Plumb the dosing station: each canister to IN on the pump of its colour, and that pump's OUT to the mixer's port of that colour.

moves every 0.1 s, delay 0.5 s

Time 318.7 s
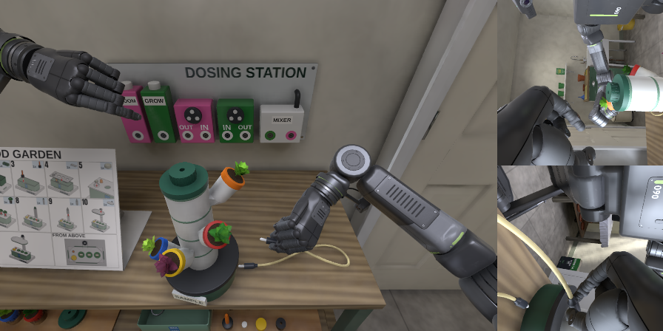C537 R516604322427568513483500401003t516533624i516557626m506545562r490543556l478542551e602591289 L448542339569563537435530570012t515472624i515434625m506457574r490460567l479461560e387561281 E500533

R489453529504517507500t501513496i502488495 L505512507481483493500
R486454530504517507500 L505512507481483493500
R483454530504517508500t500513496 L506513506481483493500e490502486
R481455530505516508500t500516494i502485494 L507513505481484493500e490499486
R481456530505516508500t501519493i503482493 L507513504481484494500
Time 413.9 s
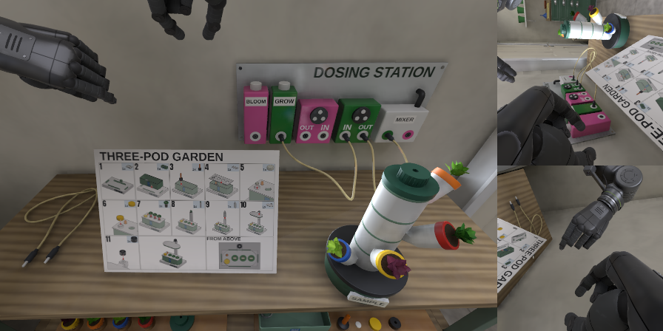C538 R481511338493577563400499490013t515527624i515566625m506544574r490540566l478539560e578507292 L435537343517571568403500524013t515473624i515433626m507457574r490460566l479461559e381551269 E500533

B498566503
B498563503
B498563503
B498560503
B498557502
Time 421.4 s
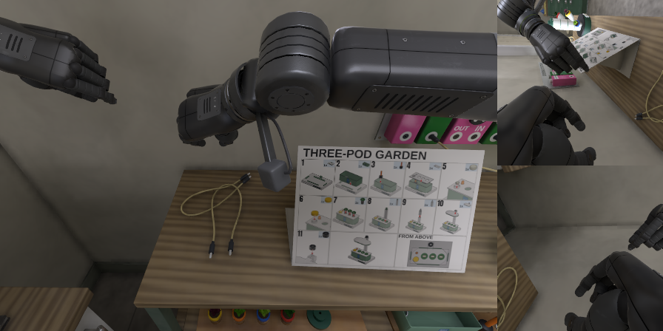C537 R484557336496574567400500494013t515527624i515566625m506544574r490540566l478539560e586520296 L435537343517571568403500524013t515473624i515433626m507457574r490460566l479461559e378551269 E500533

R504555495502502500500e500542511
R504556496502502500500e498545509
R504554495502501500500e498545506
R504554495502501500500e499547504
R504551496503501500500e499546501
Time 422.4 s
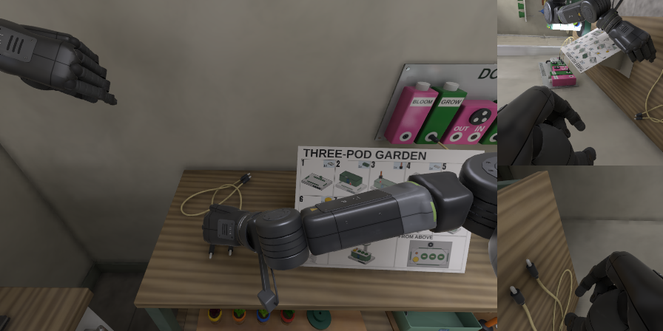C537 R487612332499570572400500499013t515527624i515566625m506544574r490540566l478539560e587555306 L435537343517571568403500524013t515473624i515433626m507457574r490460566l479461559e378551269 E500533

hold
hold
hold
hold
R502499500
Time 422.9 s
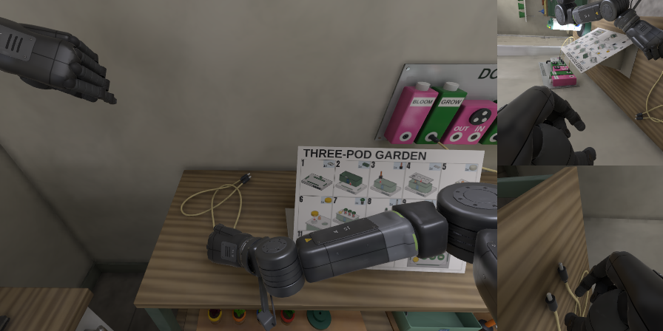C537 R488625331500568573400500500013t515527624i515566625m506544574r490540566l478539560e586569305 L435537343517571568403500524013t515473624i515433626m507457574r490460566l479461559e378551269 E500533

hold
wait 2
R500505501
R499511503500501501500
R499517504
R500518504
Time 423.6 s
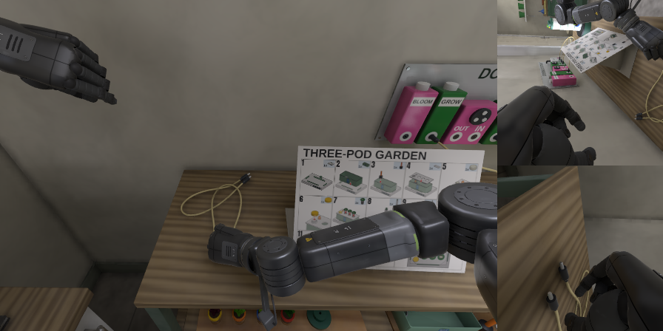C537 R488625331500568573400500500013t515527624i515566625m506544574r490540566l478539560e587569305 L435537343517571568403500524013t515473624i515433626m507457574r490460566l479461559e378551269 E500533

R501516503
R501512502
R501506501
hold
hold
hold
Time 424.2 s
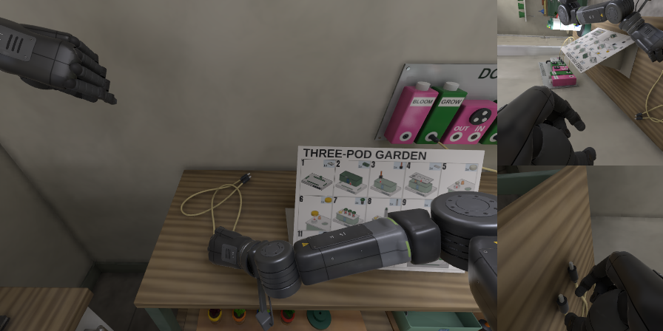C537 R487631333501568573400500501013t515527624i515566625m506544574r490540566l478539560e586574304 L435537343517571568403500524013t515473624i515433626m507457574r490460566l479461559e378551269 E500533

Rt500504500i500496500
hold
Rt500504500
Rt500504500i500496500
Ri500496500
Rt500504500
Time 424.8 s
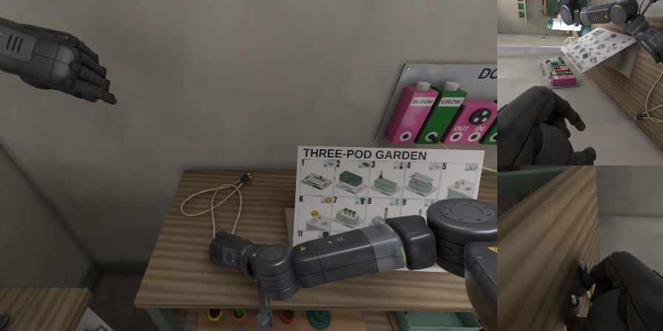C537 R487635334501568573400500501013t515527624i515566625m506544574r490540566l478539560e586576304 L435537343517571568403500524013t515473624i515433626m507457574r490460566l479461559e378551269 E500533

Rt500502500i501495500
Rt501509497i502491497m500500499r500500499l501500499
Rt502519493i504481492m500500497r500500497l501500497
Rt503527488i505475487
R500499499m500500497r500500497
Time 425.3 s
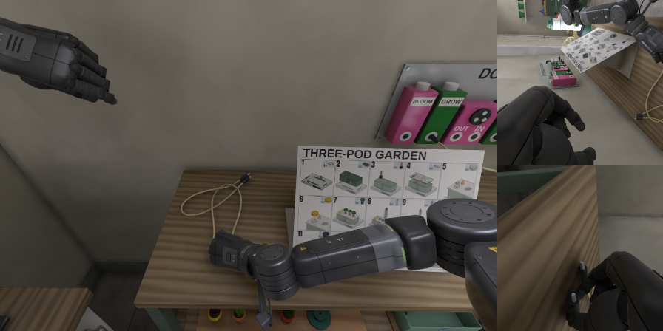C537 R487635334500568573400499501004t515533624i516560625m506544574r490540566l478539560e586576304 L435537343517571568403500524013t515473624i515433626m507457574r490460566l479461559e378551269 E500533

Rt503526489i503475488m500500497r500500497l501500497
Rm500500497
Rm500500497r500500497
R501499499m500500497r500501497l500500498
hold
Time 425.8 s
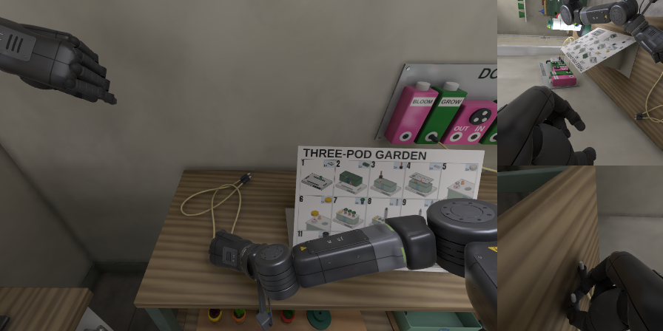C537 R487635334500568573400499501001t515535624i516558625m506544571r490540563l479539557e586576304 L435537343517571568403500524013t515473624i515433626m507457574r490460566l479461559e378551269 E500533

R501494499t504526489i503475488m500500497r500501497l500501498 L503501501497498499500
R502485499e500486503 L504505505493494496500
R502472502t505526489m500500497r500501498 L506510509488490493500
R501460506m500501498l500501499 L506513511484487491500
R500450509501500500500 L507514512482486490500
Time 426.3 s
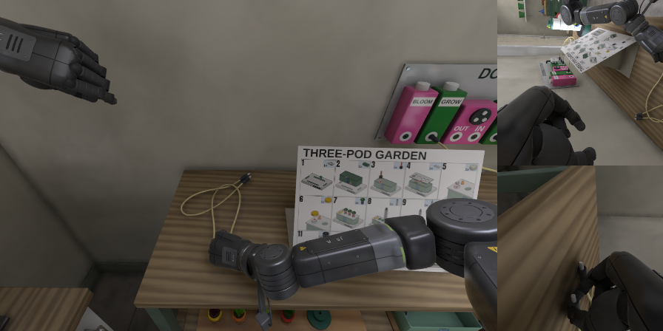C537 R487635334500568573400499501001t514535624i518558625m506544567r490540559l479539553e586576304 L435537343517571568403500524013t515473624i515433626m507457574r490460566l479461559e378551269 E500533

R499443513t505526489r499501499e502455503 L507515513482485490500
R499441515e500450501 L507515514482484490500
R499439516501500500500e501448498 L507515514482484490500
R499439515502499500500 L507516514481484489500
R500439515 L507517514481485489500
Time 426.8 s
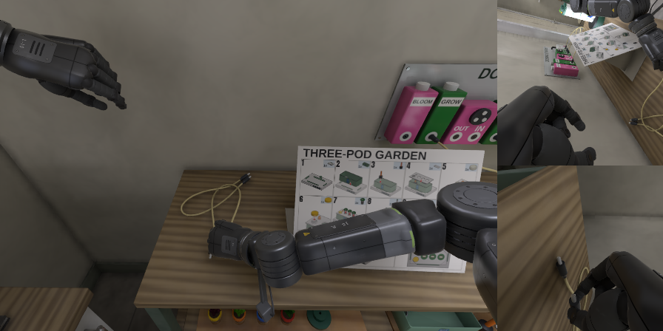C537 R487620336500568573400499501001t515535624i517558625m506545563r490541557l479541552e587565305 L437543347516582555401515506013t515473624i515433626m507457574r490460566l479461559e379552271 E500533

R500439514501500500500 L506517514481485490500
R501437512501500500500 L507517514481485490500
R501437510e497458486 L507517514481484490500
R502438507502500500500e498460484 L506517513482484489500
R502437505 L506516513482484489500
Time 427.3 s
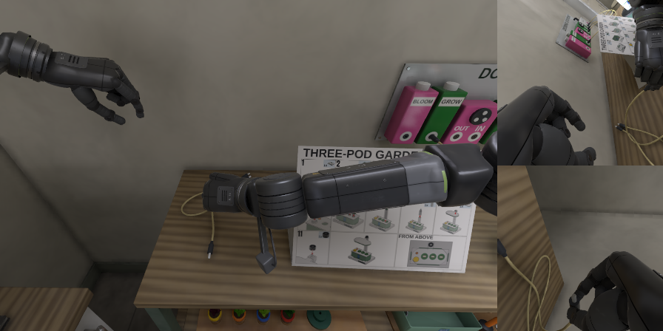C538 R486591344500566575400500500001t515535624i517558625m506545563r490542556l478541551e587541304 L440552354521593531409530472013t515473624i515433626m507457574r490460566l479461559e382554275 E500533

R503437503 L506517513482485490500
R503437501501499500500 L506518514481485490500e506503506
R504438499 L506518514481485490500
R504437497 L506517514481484490500
R505437495501500500500e493480488 L506518513481484489500
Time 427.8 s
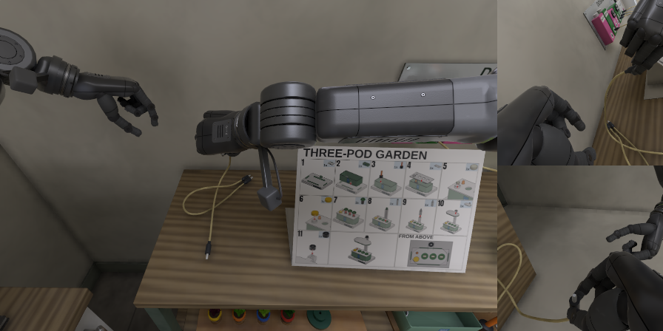C538 R486561349500565576400500500001t515535624i517558625m506545563r490542556l478541551e587521297 L443561360534594508426532440013t515473624i515433626m507457574r490460566l479461559e384557279 E500533

R505438494e492480488 L506518512482484490500
R505437494t506526489r500501499l500501499e489481489 L505518512482485490500
R504437493501500500500e486482491 L505515511484486491500
R505438494e484483491 L505515510485488492500
R505442494e483483490 L504510506489491494500
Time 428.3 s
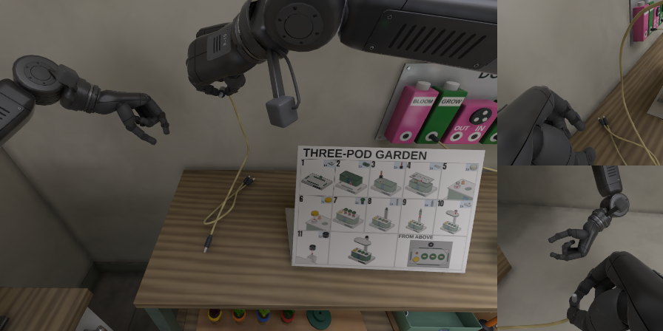C538 R488530349499564577400500499001t515535624i517558625m506545563r490542556l478541551e585510290 L445570367552585489451519415013t515473624i515433626m507457574r490460566l479461559e388559282 E500533

R505452495501500500500 L502505503
R504462495t500526489i504476489
R503469495
R503473496
R503475497501500500500t498522491i504478491
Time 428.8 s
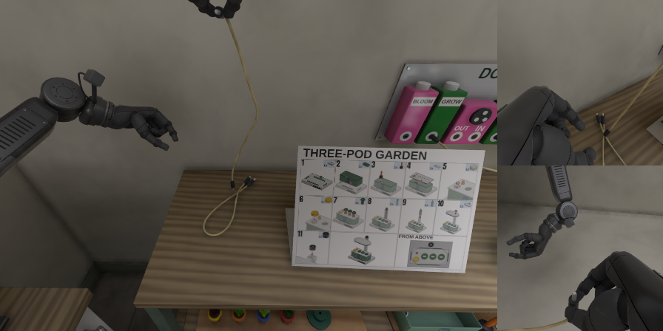C538 R489502347499563577400500499001t519535624i516558625m506545563r490543555l478542551e580503286 L448577372566572481471502404013t515473624i515433626m507457574r490460566l479461559e390562284 E500533

R502480497t496514495i502486495m500500499r500501500
R502489498t496510496i502489496
Rt496510497
R502499499
hold
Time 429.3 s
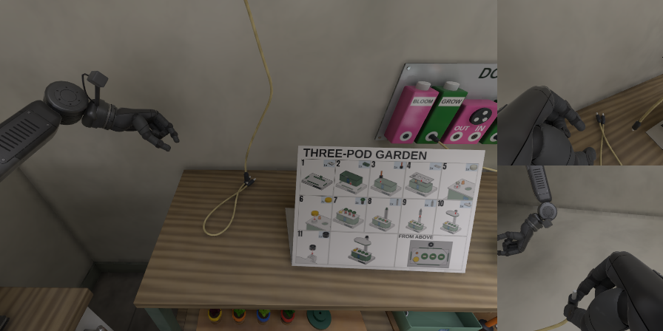C538 R491485345499563578400500499001t521536624i516558625m507545563r490543555l478542550e573497283 L448578373568571481474500403013t515473624i515433626m507457574r490460566l479461559e390562285 E500533

hold
Rt501513496
hold
R502499497
Rt501514495i502488496
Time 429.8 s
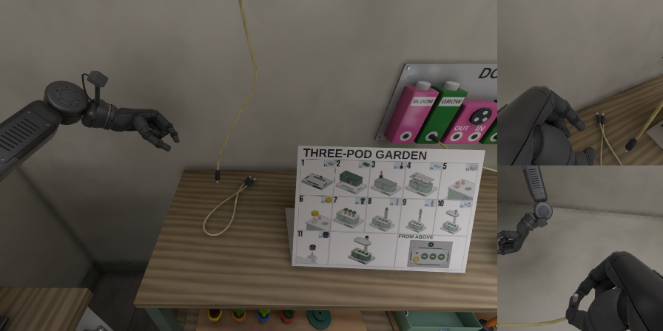C538 R491481345499563578400500499003t516534624i516558625m507545562r490543555l478542550e570496282 L448578373568571481474500404013t515473624i515433626m507457574r490460566l479461559e390562285 E500533

Rt501515495i502487496
R501498499i502486495
Rt501515495
Ri503485494
Rt501516494i503484494
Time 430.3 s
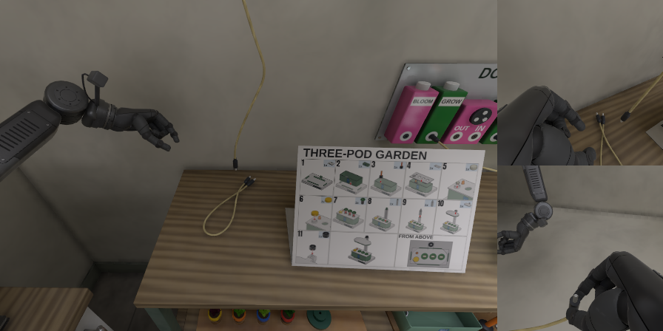C538 R491482345499563578400500499003t516534624i516558625m507545562r490543555l478542550e570496282 L448578373568571481474500404013t515473624i515433626m507457574r490460566l479461559e390562285 E500533

hold
Rt501517494
Ri502483494
hold
Rt501518493i503482492
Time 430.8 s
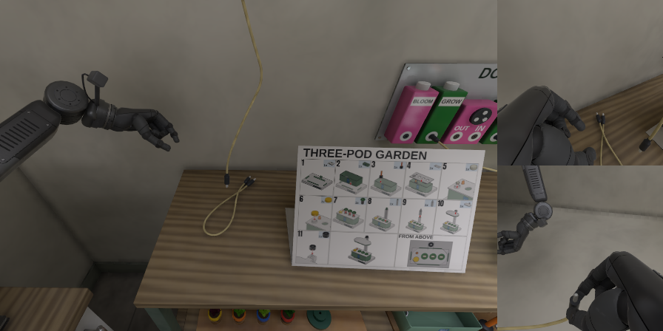C538 R491481345499563578400500499002t516535624i517558625m507545562r490543555l478542550e570496282 L448578373568571481474500404013t515473624i515433626m507457574r490460566l479461559e390562285 E500533

Rt501519493
Ri503481492m500500501
Rt501520492i503481492
hold
Rt502521492i504480492
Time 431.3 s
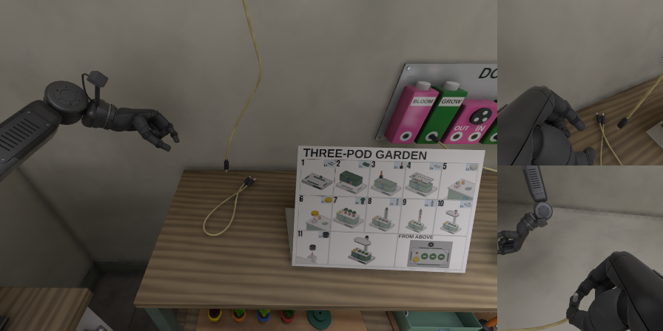C538 R491481345499563578400500499002t516535624i516558625m507545562r490543555l478542550e570496282 L448578373568571481474500404013t515473624i515433626m507457574r490460566l479461559e390562285 E500533

Ri504479491
hold
Rt502522491i500478490
Rt505522491
Rt507523491i500477489
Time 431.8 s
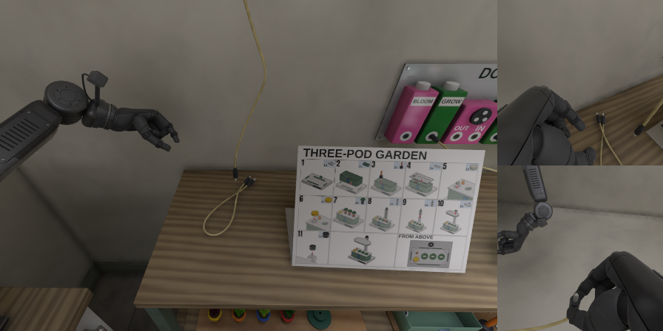C538 R491481345499563578400500499002t516535624i516558625m507545563r490543555l478542550e570496282 L448578373568571481474500404013t515473624i515433626m507457574r490460566l479461559e390562285 E500533

hold
Rt507519493i503482493
Rt504512496i502490496m500500499
hold
Rt500513496i500489496
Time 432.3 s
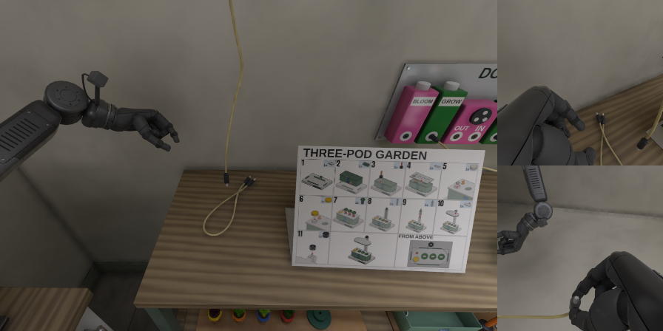C538 R491481345499563578400500499001t513535624i517558625m507545563r490543555l478542550e570496282 L448578373568571481474500404013t515473624i515433626m507457574r490460566l479461559e390562285 E500533

Ri501487496
hold
Rm500500501
Ri502487495
hold
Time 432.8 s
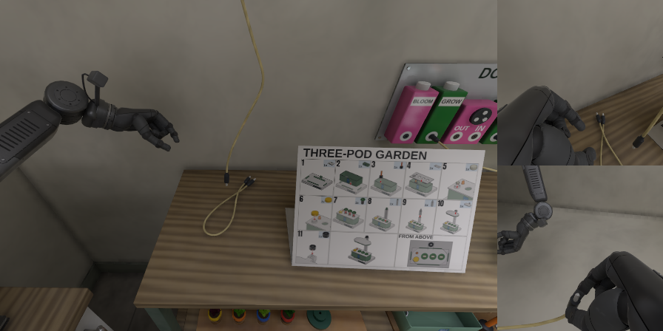C538 R491481345499563578400500499002t518535624i516559625m507545562r490543555l478542550e570496282 L448578373568571481474500404013t515473624i515433626m507457574r490460566l479461559e390562285 E500533

hold
hold
hold
hold
hold
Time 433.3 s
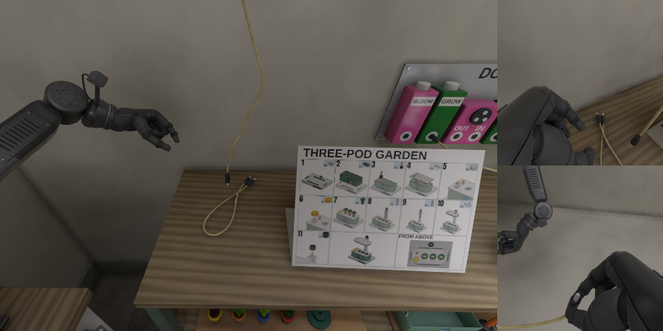C538 R491481345499563578400500499002t517535624i516558625m507545563r490543555l478542550e570496282 L448578373568571481474500404013t515473624i515433626m507457574r490460566l479461559e390562285 E500533

hold
Rt499513495
hold
hold
hold
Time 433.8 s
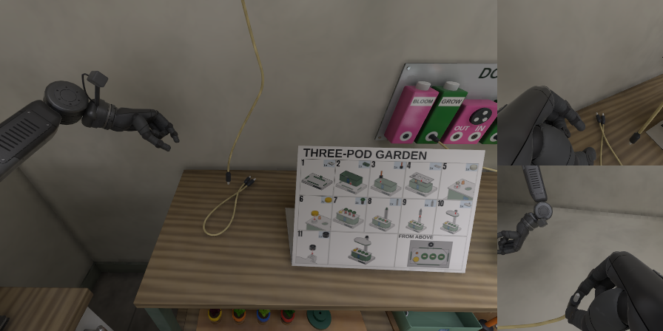C538 R491481345499563578400500499002t517535624i516558625m507545563r490543555l478542550e570496282 L448578373568571481474500404013t515473624i515433626m507457574r490460566l479461559e390562285 E500533

hold
hold
hold
L510504498t500502500i500497499
L520511496500499501500
